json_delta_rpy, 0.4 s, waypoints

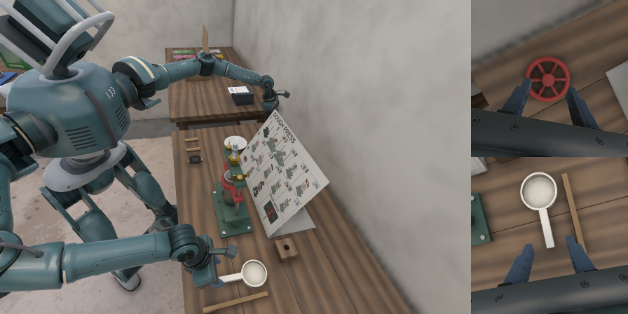R 586 -76 91, 27 25 -93, 68 -74 0, 51. L 418 704 100, 35 4 -94, 10 -100 -1, 56. Base. Camera 727 -287 749, -35 66 -67, 86 51 5

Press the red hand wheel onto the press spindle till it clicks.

{"right": {"position": {"x": 0.4, "y": -0.9, "z": 0.1}, "rotation": {"roll": 0.0, "pitch": 0.0, "yaw": -0.1}}, "left": {"position": {"x": 1.1, "y": 0.2, "z": -9.3}, "rotation": {"roll": 0.2, "pitch": -0.5, "yaw": 0.3}}}
